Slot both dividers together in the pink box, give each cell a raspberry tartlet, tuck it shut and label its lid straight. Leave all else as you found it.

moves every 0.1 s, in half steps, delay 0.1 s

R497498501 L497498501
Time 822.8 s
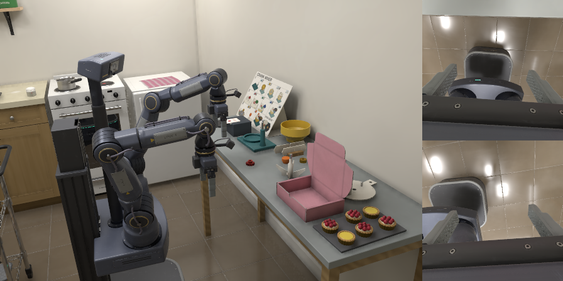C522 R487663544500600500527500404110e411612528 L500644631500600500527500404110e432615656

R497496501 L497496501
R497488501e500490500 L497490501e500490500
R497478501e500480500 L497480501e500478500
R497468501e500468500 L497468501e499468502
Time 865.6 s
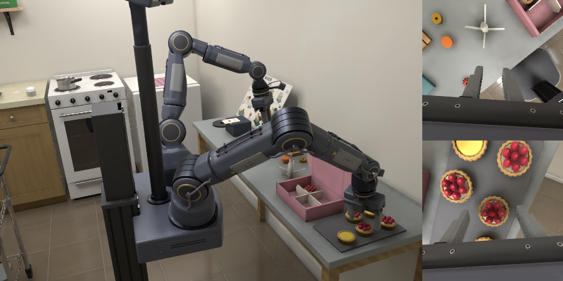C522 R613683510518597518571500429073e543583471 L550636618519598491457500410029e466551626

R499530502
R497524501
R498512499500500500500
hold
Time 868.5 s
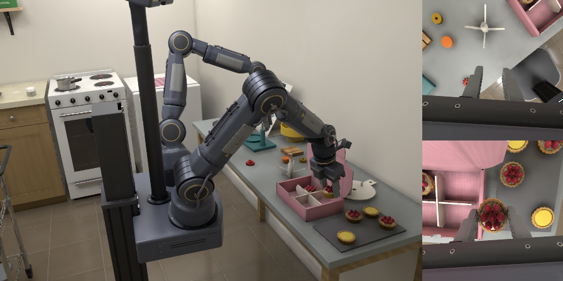C522 R589666533523597511545499411045e527562485 L550636618519598491457500410029e466551626

R449498547502518501500
R468498528502510501500
hold
hold
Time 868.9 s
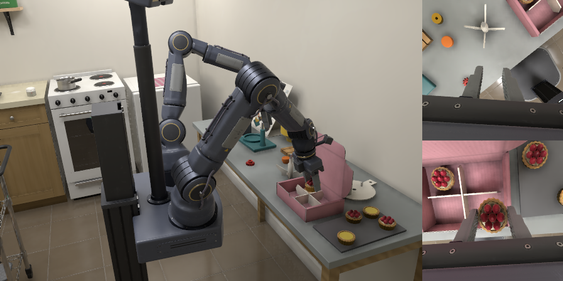C522 R578666543525597509534500406044e524559492 L550636618519598491457500410029e466551626

hold
hold
hold
R515504511
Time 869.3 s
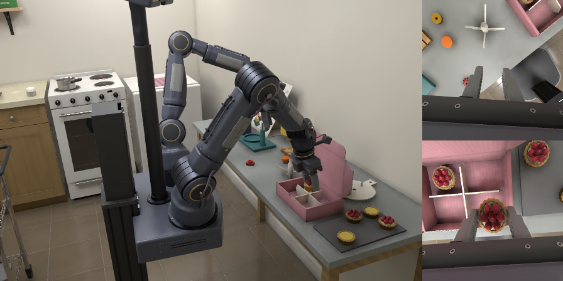C522 R578665543525597509534500406044e524559492 L550636618519598491457500410029e466551626

R537510522
R560522536
R571534542
R558556535500502500500
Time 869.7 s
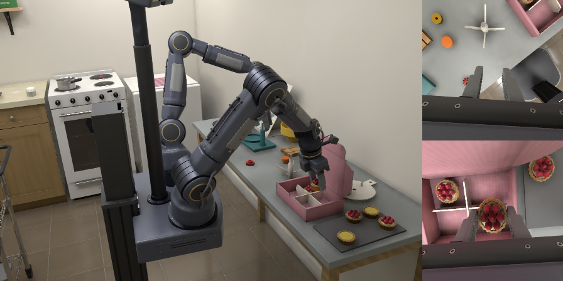C522 R587669549524597509534500406044e530562496 L550636618519598491457500410029e466551626

R536574520
R512578508501500498500
R502576501
R498554499
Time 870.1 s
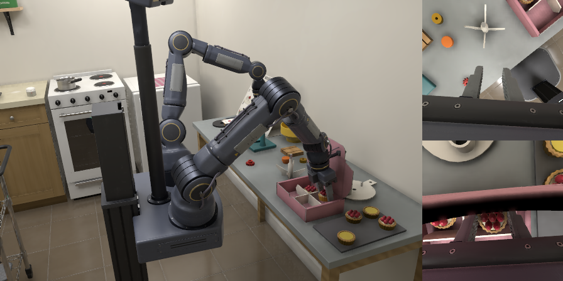C522 R594684553524597508533500406044e541572505 L550636618519598491457500410029e466551626

R498534499
R498516499
R499506497500500500513
hold
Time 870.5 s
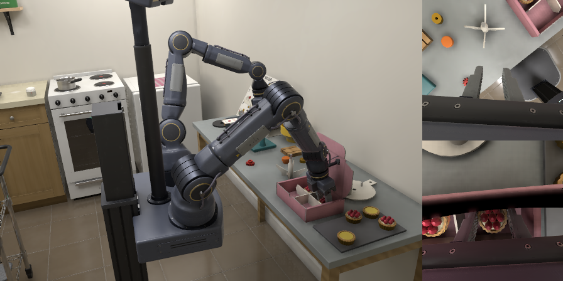C522 R594691553525597509533500406044e544576508 L550636618519598491457500410029e466551626

hold
hold
hold
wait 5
R493478496
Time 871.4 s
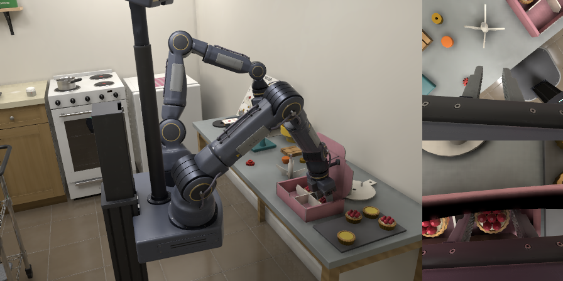C522 R594691553524597509533500406057e544576508 L550636618519598491457500410029e466551626

R487454494
R479424493
R478408489500498500500
R493408468500488500500
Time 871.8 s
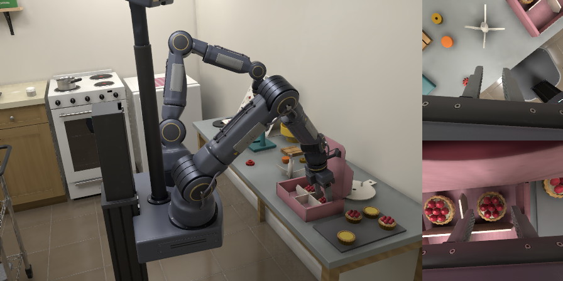C522 R591680552525597509533500406057e540571505 L550636618519598491457500410029e466551626

R512420443500478500500
R529444423500470500500
R540462414500468500514
R552484412500468500500e509524427
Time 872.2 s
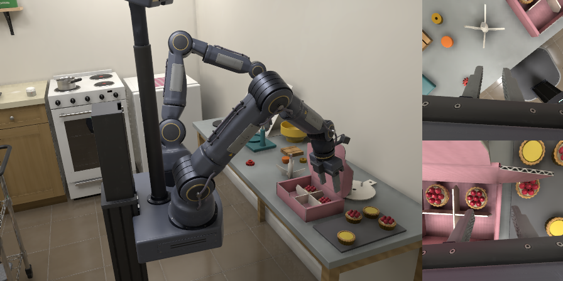C522 R594665540523596513548500413057e533565491 L550636618519598491457500410029e466551626

R559500416500468500500e521536435
R565520422500468500500
R571530435498468499500
R581538451498468499500
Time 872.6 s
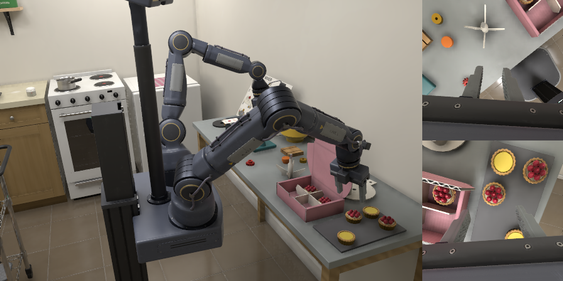C522 R607667523519597518567500426071e536571477 L550636618519598491457500410029e466550626

R588538468500470500500
R590542483500470500500
R588542493501470498500
R569538501499476497500
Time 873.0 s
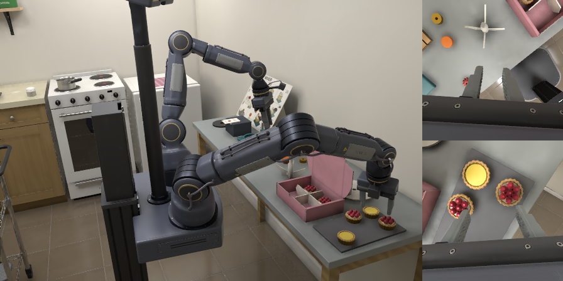C522 R626675517514597521582501443071e548588475 L550636618519598491457500410029e466550626

R544528506499486497500
R521514507499492497500
hold
R498498499
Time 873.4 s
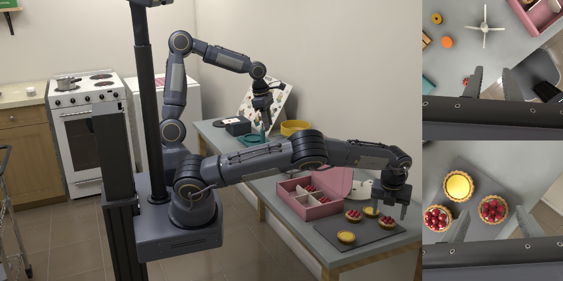C522 R634681517513597522587500451071e555601480 L550636618519598491457500410029e465550626

hold
R498500499
R499510502
R499520502
R499530502
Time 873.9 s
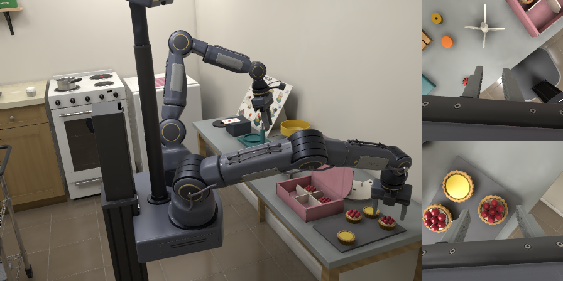C522 R634681517513597522587500451071e556602480 L550636618519598491457500410029e466550626

R500532500502500501489
R498530499
R498524499
R497512501
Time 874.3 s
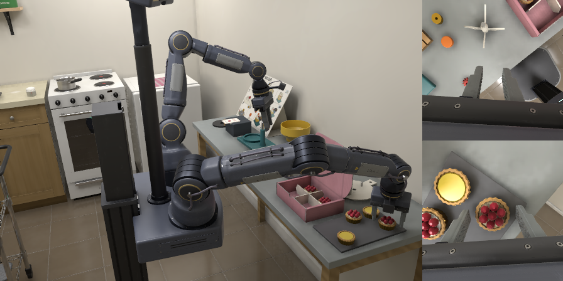C522 R635688517512597523587501451071e557606480 L550636618519598491457500410029e466550626

hold
hold
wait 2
R498498499498500499497
R498498499498500499496
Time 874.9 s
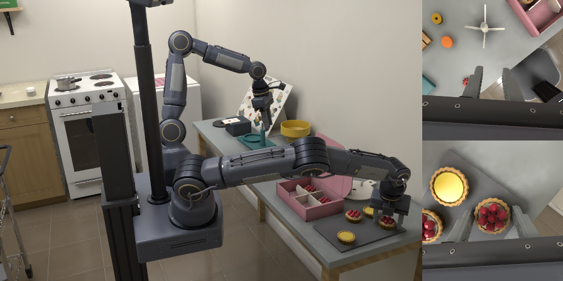C522 R635690518512597523587500451060e557606480 L550636618519598491457500410029e466550626

hold
R497498501500500500497
hold
R497498501500500500497
